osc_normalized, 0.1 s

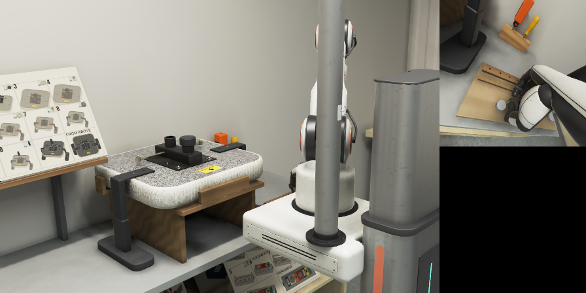R 448 -391 12, 4 -1 -100, 96 -27 4, 4, tips 25 48 155, 25 85 156, 9 62 105, -14 57 94, -30 56 85. Base. Camera -692 1026 748, 72 -64 -27, -67 -74 -3

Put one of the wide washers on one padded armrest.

[0.000, 0.000, 0.000, 0.000, 0.000, 0.000, 1.00, -0.001, 0.035, 0.000, -0.002, -0.030, 0.007, 0.000, 0.000, 0.000, 0.000, 0.000, 0.000, 0.000, 0.000, 0.000, 0.000, 0.000, 0.000]
